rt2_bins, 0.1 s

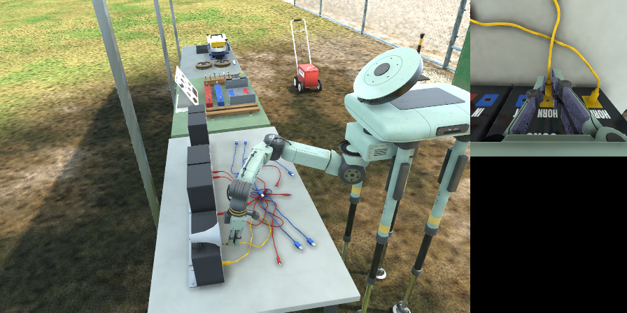R 787 220 883, 18 0 -98, -2 100 0, 12. Base. Camera 821 1087 1808, -7 -85 -53, -99 12 -7

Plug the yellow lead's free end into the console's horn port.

0 131 128 128 128 127 128 255 128 128 128
